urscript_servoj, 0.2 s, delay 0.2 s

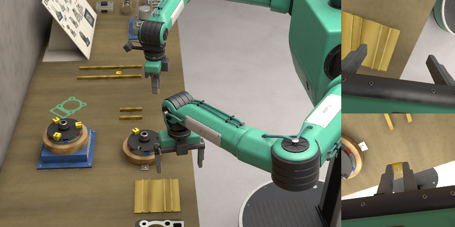R joints 94 26 -95 93 94 -86 81, 604 -71 131, -1 0 -100, -24 -97 0, 17. L joints 91 52 -99 108 88 -82 -28, 556 263 84, 0 0 -100, -99 -10 0, 110. Torso joints 582. Camera 655 1341 1082, -6 -80 -60, -100 8 -1
servoj([1.6348, 0.4462, -1.6597, 1.6205, 1.6339, -1.5078, 1.4111]) # right
rq_move(216) # right
servoj([1.5889, 0.9137, -1.7199, 1.8874, 1.5396, -1.4385, -0.4910]) # left
rq_move(1) # left
set_torso([0.582])

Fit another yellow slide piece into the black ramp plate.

servoj([1.6121, 0.1696, -1.6440, 1.4208, 1.6237, -1.5131, 1.2430]) # right
rq_move(230) # right
servoj([1.5878, 0.9142, -1.7205, 1.8875, 1.5389, -1.4369, -0.4915]) # left
set_torso([0.583])
